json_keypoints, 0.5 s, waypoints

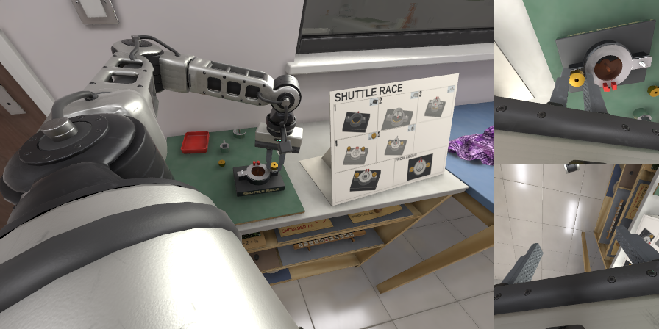R 318 -125 372, 0 0 -100, 0 100 0, 110. L 369 332 73, 0 0 -100, -65 76 0, 21. Base. Head 55 45. Camera 87 67 448, 41 58 -70, 82 -57 0
{"right": {"points": [317.5, -125.3, 491.9, 317.6, -190.1, 371.8, 317.6, -60.1, 372.0]}, "left": {"points": [369.5, 331.7, 192.9, 355.7, 347.1, 73.0, 382.2, 316.3, 72.8]}, "base": [0.0, 0.0, 0.000], "head": [0.958, 0.779]}

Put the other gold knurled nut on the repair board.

{"right": {"points": [317.6, -125.5, 491.9, 317.6, -190.3, 371.8, 317.6, -60.3, 372.0]}, "left": {"points": [368.9, 331.0, 192.9, 359.1, 329.1, 72.9, 378.8, 334.1, 72.9]}, "base": [-0.1, -0.1, 0.000]}
